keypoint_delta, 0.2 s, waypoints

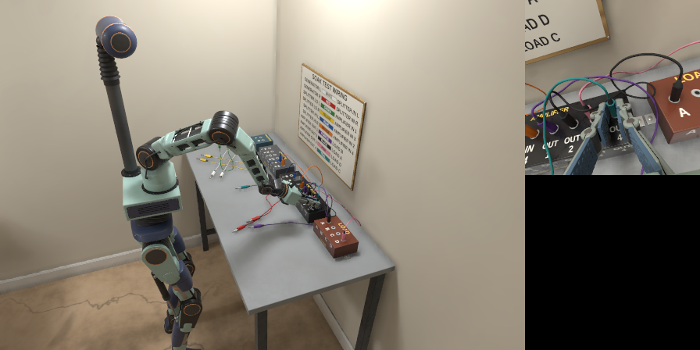R 230 1006 1355, 78 55 30, 35 1 -94, 14. Base. Camera 1098, 0 54 84, 100 0 0

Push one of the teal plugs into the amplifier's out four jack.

R502499500488506517500508487 B500500500
